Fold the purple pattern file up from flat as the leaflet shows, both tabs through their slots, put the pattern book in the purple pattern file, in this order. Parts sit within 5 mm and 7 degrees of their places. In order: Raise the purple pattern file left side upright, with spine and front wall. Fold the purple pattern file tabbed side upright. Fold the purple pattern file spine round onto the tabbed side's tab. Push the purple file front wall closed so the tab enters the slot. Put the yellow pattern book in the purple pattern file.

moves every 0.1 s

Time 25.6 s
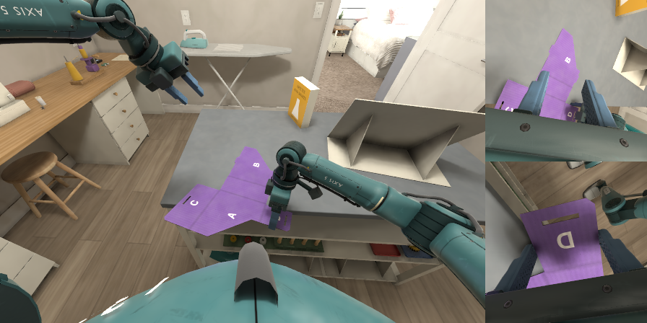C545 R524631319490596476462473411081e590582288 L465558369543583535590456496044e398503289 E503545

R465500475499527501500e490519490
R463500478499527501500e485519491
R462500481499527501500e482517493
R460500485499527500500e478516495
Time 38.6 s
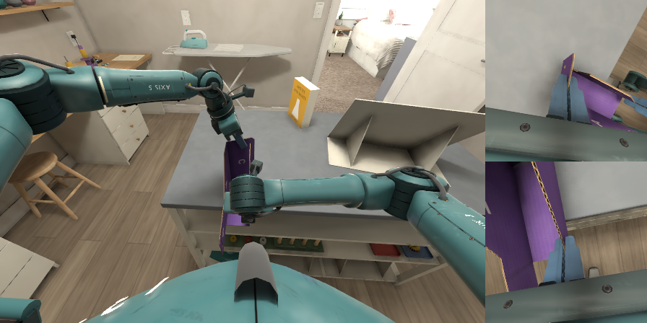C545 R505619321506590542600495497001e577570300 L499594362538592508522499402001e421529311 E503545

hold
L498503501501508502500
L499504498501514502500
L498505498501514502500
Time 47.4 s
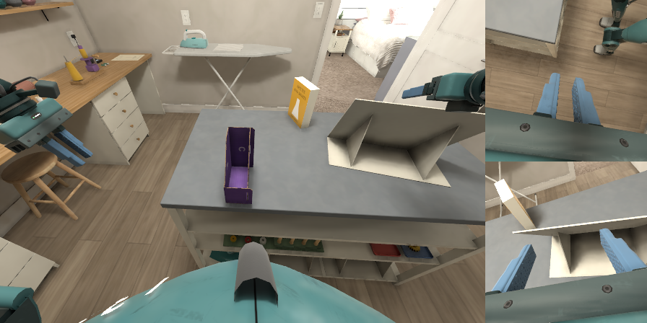C545 R620554365513552584599500485085e634539248 L407576326537593498493500400018e368535255 E503545

R548489520508502499500
R542491518507501499500
R535493515506501499500
R524495510505501500500e500498504
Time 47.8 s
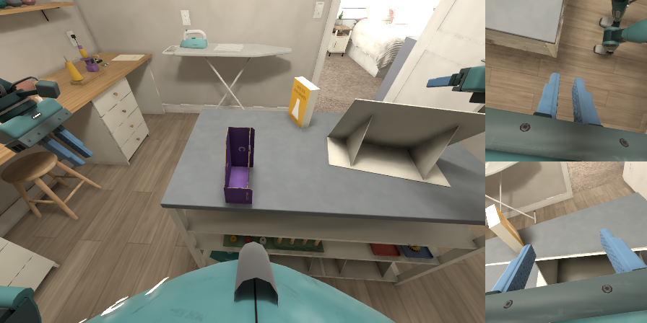C545 R638550373515543589599500483085e633540250 L407576326537593498493500400018e368535255 E503545

hold
R501499501 L500501500
hold
hold
hold
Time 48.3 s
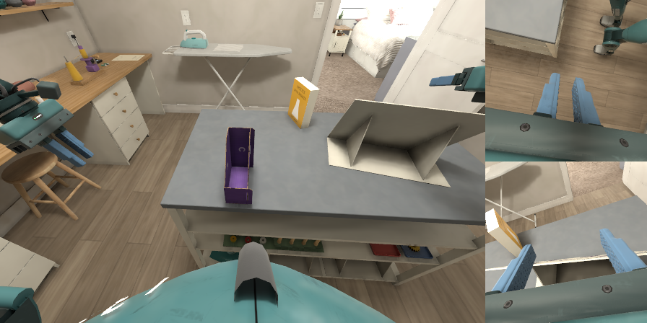C545 R639550373515542589599500483085e633540250 L407577326537593498493500400018e368535255 E503545

hold
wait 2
B501499504
B504494514
R500500500 B509488529
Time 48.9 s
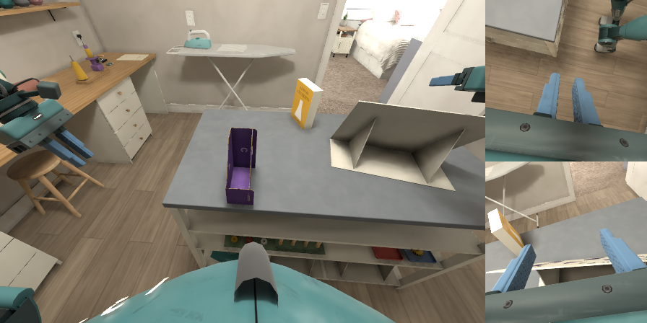C545 R639550373515542589599500483085e634540251 L408577326537593498493500400018e368535255 E503545

B514483544
B517479556
B520476564
B521475568
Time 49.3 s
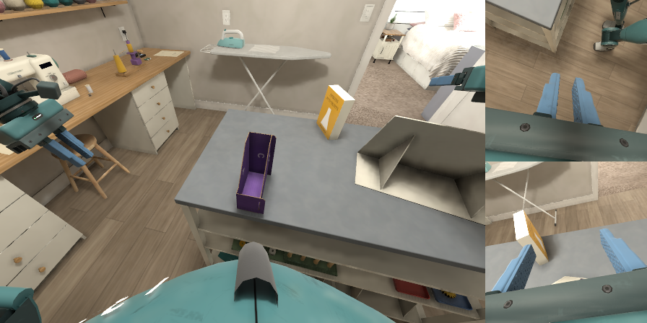C545 R639550373515542589599500483085e632540246 L407577326537593498493500400018e367535258 E503545

B522475569
B520476564
B518478558
B514482548
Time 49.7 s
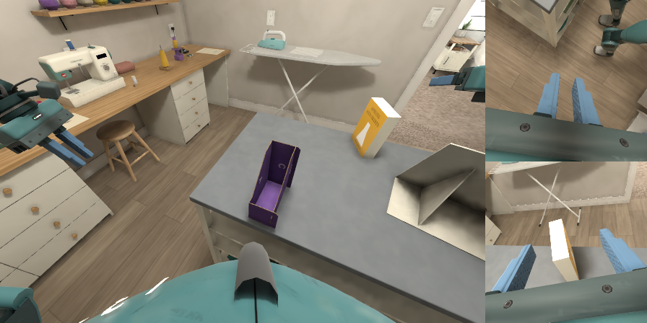C545 R639550373515542589599500483085e632539247 L407577326537593498493500400018e367535257 E503545

B510488534
B506493519
hold
hold
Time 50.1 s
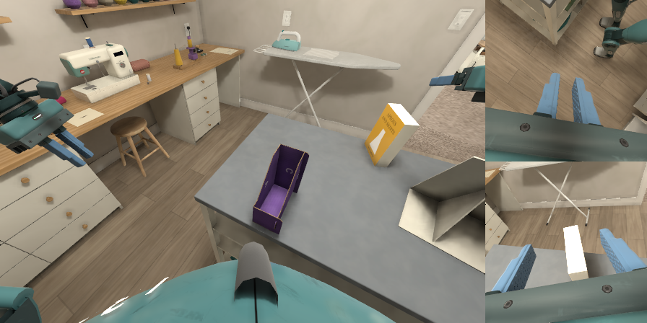C545 R639550373515542589598500483085e633539250 L407577326537593498493500400018e368535255 E503545

hold
hold
hold
hold
hold
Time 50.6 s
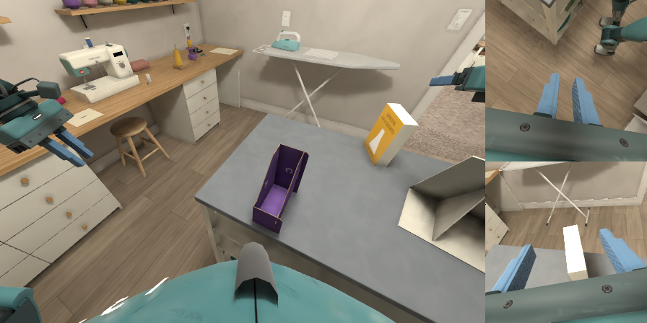C545 R639550373515542589599500483085e633540250 L407577326537593498493500400018e368535255 E503545

R500503501500504510500
R500507502501509520500
R501511503502514529500
R501513503502518535500
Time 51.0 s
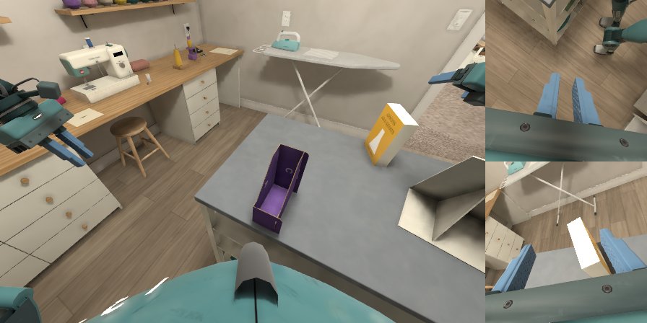C545 R639553374515546588588534467085e633540252 L407577326537593498493500400018e368535255 E503545

R500514503501520539500
R500515503501522540500
R501515503502523540500
R501515504502523539500
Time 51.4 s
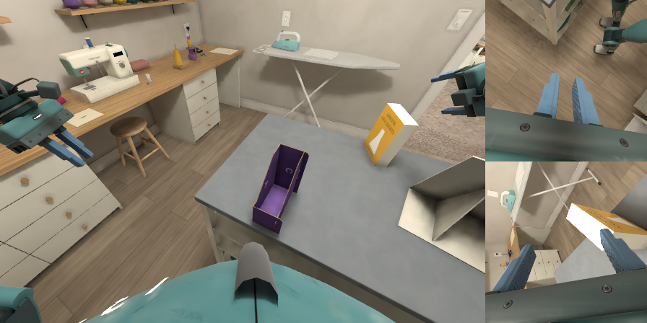C545 R640560376515553584539575446085e632542255 L407577326537593498493500400018e368535255 E503545

R500515504502524539500
R501514503501525539500
R500514503501526538500
R501515503501526537500e497501508
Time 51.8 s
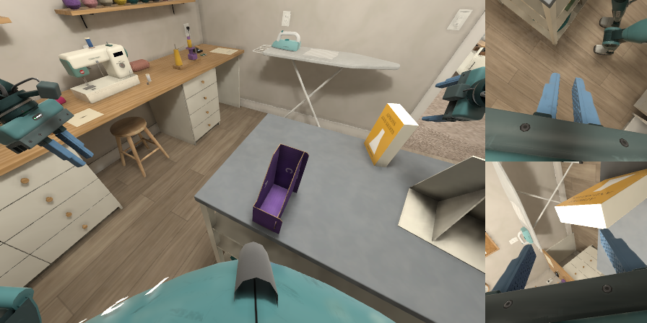C545 R640566377514559579470579446085e630544259 L407577326537593498493500400018e368535255 E503545

R501515504501527537500
R501514503502528536500
R500515503501529536500
R501514503501529535500
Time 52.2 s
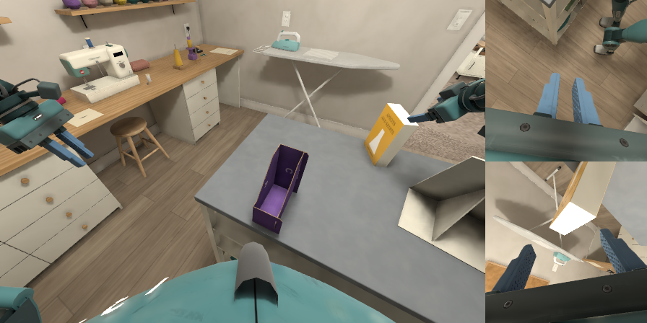C545 R640573379513565575415546474085e629546263 L407577326537593498493500400018e368535255 E503545

R500514503501529534500
R500513503501528531500
R500511503500523525500
R500508502500518519500
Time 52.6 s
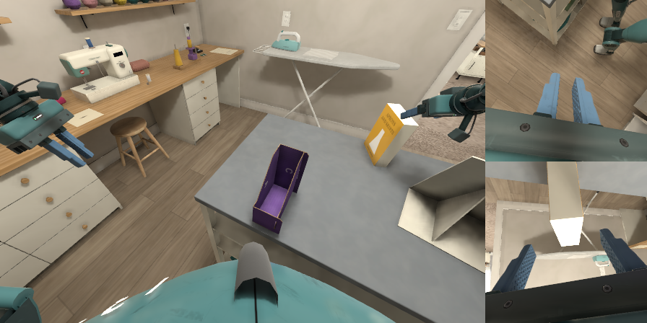C545 R640578380512570571401509508085e627548267 L407577326537593498493500400018e368535255 E503545

R501505501500510511500
hold
R500500500
R499499500500500500500
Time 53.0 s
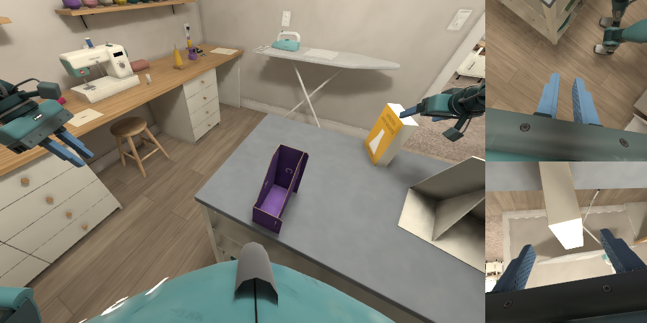C545 R640579380511571570401500517085e626549267 L407577326537593498493500400018e368535255 E503545

hold
R500501501
R500507505
R500514510
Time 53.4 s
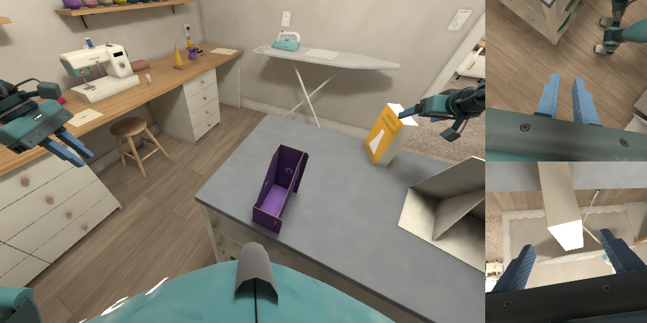C545 R640581382511571570401499517085e625549268 L407577326537593498493500400018e368535255 E503545

R501520517
R502523522
R503523523
R503521521501500500479
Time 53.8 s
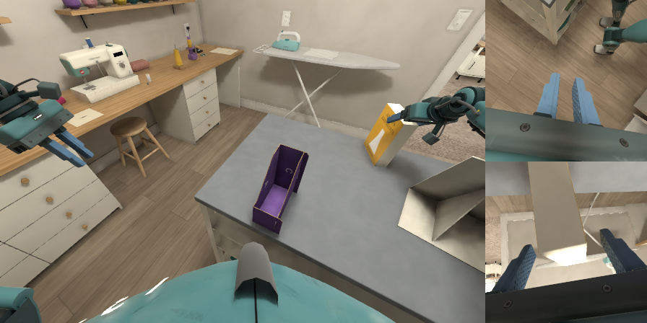C545 R641591391511571570401499516084e619552278 L407577326537593498493500400018e368535255 E503545

R503516516
R502511511500500499500
R501505506
R500502502500500500500
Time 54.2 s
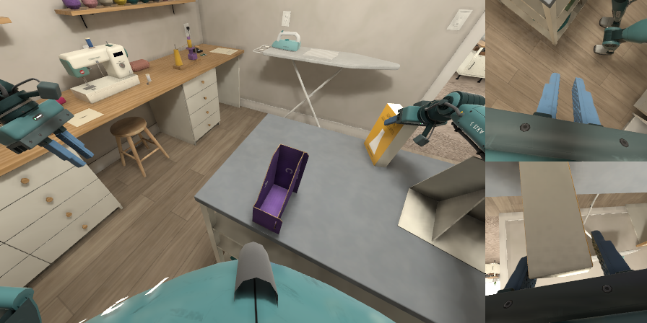C545 R642595395511571570401500516064e612554285 L407577326537593498493500400018e368535255 E503545

hold
R500500500500500500460
R500500500500500500460
R500500500500500500460
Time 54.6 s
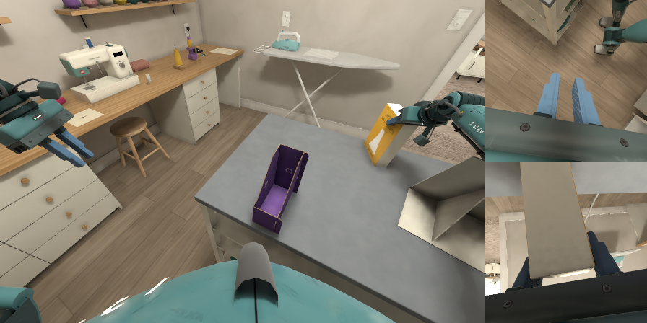C545 R642595395511571570401500516051e612554285 L407577326537593498493500400018e368535255 E503545

R500500500500500500460
R499500500500500500490
R499500500500500500490
R500500500500500501490
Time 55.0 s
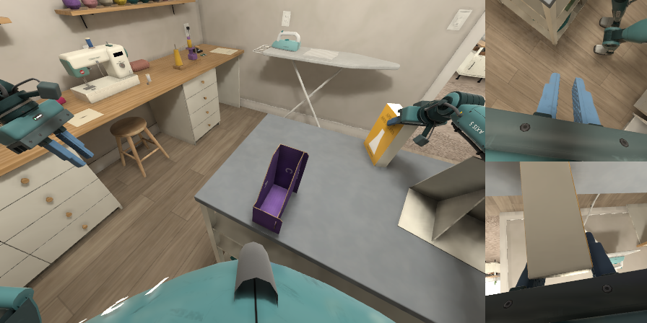C545 R642595395512571570401501516045e612554285 L407577326537593498493500400018e368535255 E503545

hold
hold
hold
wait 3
R498492498
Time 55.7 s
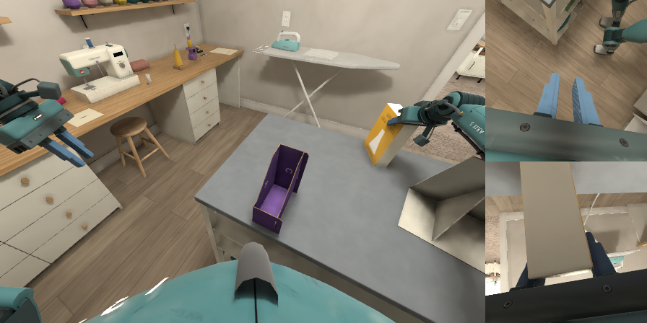C545 R642595395512571570401500516045e612554285 L407577326537593498493500400018e368535255 E503545

R497482495
R496469492
R495460489
R493454487
